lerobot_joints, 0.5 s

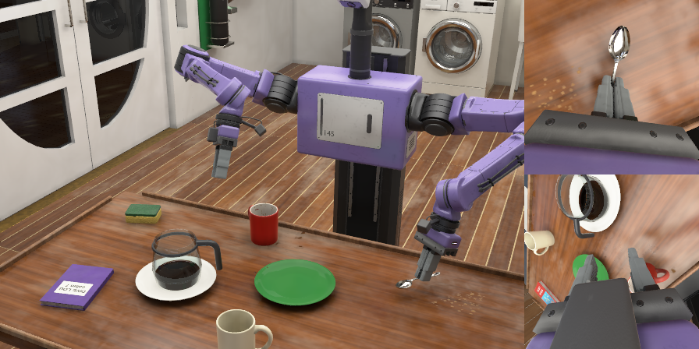R joints 136 60 57 123 65 83 -91, 507 -221 222, 47 2 -88, -70 -60 -39, 50. L joints 140 73 22 118 77 55 -11, 475 319 42, 28 -20 -94, -54 -84 2, 6. Torso joints 651. Camera 1798 553 897, -81 -41 -41, -44 90 -2
{"right_j1.pos": 136.0, "right_j2.pos": 60.1, "right_j3.pos": 57.1, "right_j4.pos": 122.6, "right_j5.pos": 65.5, "right_j6.pos": 82.5, "right_j7.pos": -91.0, "right_grip.pos": 53, "left_j1.pos": 140.1, "left_j2.pos": 73.3, "left_j3.pos": 22.1, "left_j4.pos": 118.3, "left_j5.pos": 77.5, "left_j6.pos": 55.3, "left_j7.pos": -10.5, "left_grip.pos": 6, "t1.pos": 651.5}

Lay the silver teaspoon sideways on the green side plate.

{"right_j1.pos": 136.0, "right_j2.pos": 60.1, "right_j3.pos": 57.0, "right_j4.pos": 122.6, "right_j5.pos": 65.4, "right_j6.pos": 82.5, "right_j7.pos": -91.0, "right_grip.pos": 53, "left_j1.pos": 141.3, "left_j2.pos": 73.7, "left_j3.pos": 22.1, "left_j4.pos": 118.6, "left_j5.pos": 77.7, "left_j6.pos": 56.6, "left_j7.pos": -11.2, "left_grip.pos": 0, "t1.pos": 651.5}
